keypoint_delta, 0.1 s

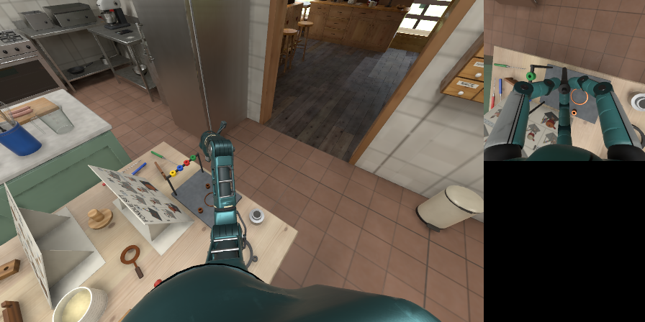R -121 568 547, -7 89 45, 55 42 -73, 14, tips 0 -16 151, 14 8 152, -12 7 152. Base. Head -26 49. Camera 1643, 0 75 66, 100 0 0

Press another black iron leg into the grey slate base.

R499501500507505490493494510t500513493i484487490m517491490 B500500500 E501500
